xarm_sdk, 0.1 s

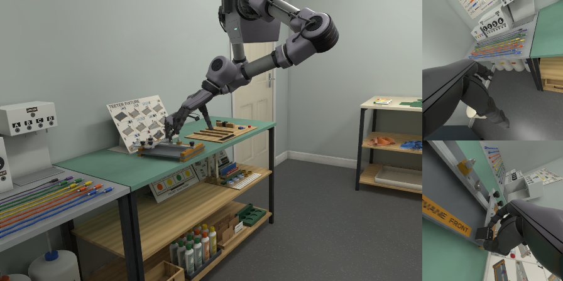R 380 -378 76, 39 -29 -87, 74 66 11, 18, tips 15 23 124, 22 68 125, 5 45 63, -12 43 56, -28 40 51. L 320 390 278, 0 0 -100, -100 0 0, 96, tips 15 12 123, 26 -105 124, 5 -106 125, -16 -106 122, -40 -102 103. Base. Camera 445 1540 541, -15 -95 -26, -98 17 -4
right.set_servo_cartesian([379.7, -378.2, 75.6, 173.0, 28.4, 128.6])
right.set_gripper_position(163)
right.move_thumb(14.6, 22.7, 124.2)
right.move_index(22.3, 67.6, 125.2)
right.move_middle(5.0, 44.6, 63.0)
right.move_ring(-11.7, 42.5, 55.6)
right.move_little(-27.7, 39.8, 51.0)
left.set_servo_cartesian([320.0, 389.6, 278.0, 180.0, 0.0, -90.0])
left.set_gripper_position(850)
left.move_thumb(15.0, 12.0, 123.1)
left.move_index(25.9, -105.4, 124.4)
left.move_middle(5.0, -106.2, 125.3)
left.move_ring(-16.1, -106.3, 121.7)
left.move_little(-39.7, -102.0, 103.2)
base.move(0.0, 0.0, 0.0)

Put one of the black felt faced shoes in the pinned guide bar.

right.set_servo_cartesian([380.7, -378.0, 87.6, 172.9, 28.5, 128.5])
right.set_gripper_position(189)
right.move_thumb(14.7, 22.5, 124.2)
right.move_index(23.3, 73.6, 126.2)
right.move_ring(-11.6, 42.6, 55.6)
right.move_little(-27.5, 39.9, 51.0)
left.set_servo_cartesian([320.6, 389.7, 278.2, 180.0, 0.0, -90.0])
